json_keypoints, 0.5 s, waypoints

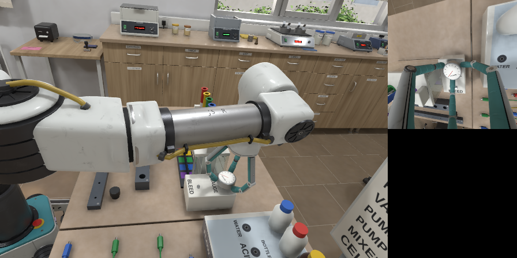R 572 -585 91, 10 19 -98, -89 -42 -17, 47, tips 0 -29 200, 27 15 200, -25 15 200. Base. Camera 213 -850 526, 54 64 -55, 80 -59 10
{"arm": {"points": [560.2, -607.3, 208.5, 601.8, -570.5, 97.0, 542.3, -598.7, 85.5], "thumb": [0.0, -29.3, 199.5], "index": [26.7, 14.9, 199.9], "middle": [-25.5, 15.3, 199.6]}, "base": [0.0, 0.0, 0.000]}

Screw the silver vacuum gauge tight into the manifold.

{"arm": {"points": [560.2, -606.2, 209.0, 598.7, -604.9, 90.5, 545.3, -564.1, 92.6], "thumb": [0.0, -31.7, 199.0], "index": [26.1, 16.1, 198.6], "middle": [-27.7, 15.6, 198.9]}, "base": [-0.1, 0.0, 0.000]}
